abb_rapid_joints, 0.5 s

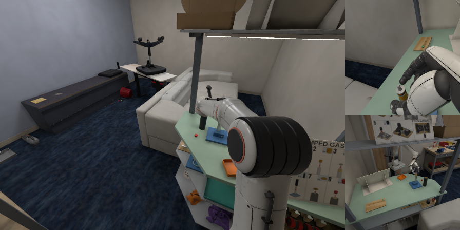R joints -5 18 98 -85 59 146, 782 -115 223, 76 -11 -65, -14 -99 0, 25, tips 21 34 177, 22 99 179, 9 62 105, -14 57 94, -30 55 84. Torso joints 427. Base. Camera 31 163 693, 83 6 -56, 7 -100 0
MoveAbsJ [-4.9,18.2,97.5,-85.4,58.9,146.5], vmax, fine, tool0;
g_MoveTo 25.1;
Set_thumb [21.4,34.2,176.7];
Set_index [22.0,99.3,178.5];
Set_middle [8.7,61.8,105.3];
Set_ring [-13.8,56.7,93.8];
Set_little [-29.8,55.2,84.2];
Set_torso [426.8];
Set_base [0.0,0.0,0.0];

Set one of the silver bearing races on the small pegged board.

MoveAbsJ [-5.0,18.1,97.5,-85.5,58.9,146.5], vmax, fine, tool0;
g_MoveTo 16.2;
Set_thumb [21.4,39.2,176.7];
Set_index [21.8,91.7,177.6];
Set_middle [9.1,61.5,105.2];
Set_ring [-14.0,56.9,93.8];
Set_little [-30.1,55.1,83.9];
